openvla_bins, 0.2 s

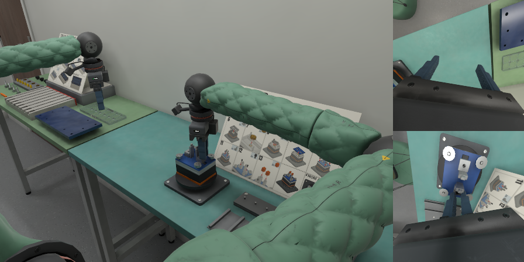R 22 69 965, 6 89 46, 29 -45 84, 12. L -356 -108 1169, 5 89 46, -29 -43 86, 88. Camera 1487, -5 -89 -46

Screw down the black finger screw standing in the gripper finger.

128 128 128 126 111 120 0 128 128 128 128 128 128 204
